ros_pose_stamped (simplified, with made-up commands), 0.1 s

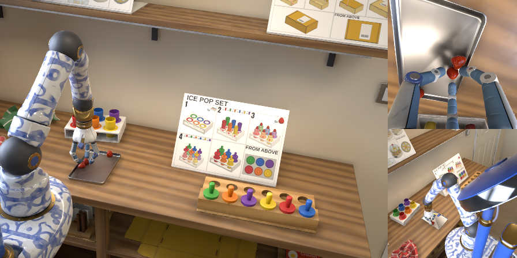R 467 14 29, 1 1 -100, 21 98 1, 32, tips 0 -24 146, 21 12 147, -21 12 146. Base. Camera -800 -649 957, 86 17 -48, 23 -97 8
pose: {position: {x: 0.4668, y: 0.0143, z: 0.0285}, orientation: {x: 0.104, y: 0.995, z: 0.004, w: 0.003}}
gripper: {position: 0.0319}
thumb: {thumb_x: 0.0000, thumb_y: -0.0238, thumb_z: 0.1462}
index: {index_x: 0.0207, index_y: 0.0117, index_z: 0.1468}
middle: {middle_x: -0.0210, middle_y: 0.0119, middle_z: 0.1464}
base: {forward: 0.0000, left: 0.0000, turn_left: 0.000}

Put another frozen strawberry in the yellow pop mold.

pose: {position: {x: 0.4667, y: 0.0130, z: 0.0223}, orientation: {x: 0.106, y: 0.994, z: 0.004, w: 0.004}}
gripper: {position: 0.0320}
thumb: {thumb_x: 0.0000, thumb_y: -0.0239, thumb_z: 0.1462}
index: {index_x: 0.0203, index_y: 0.0110, index_z: 0.1469}
middle: {middle_x: -0.0214, middle_y: 0.0122, middle_z: 0.1464}
base: {forward: 0.0000, left: 0.0001, turn_left: 0.000}
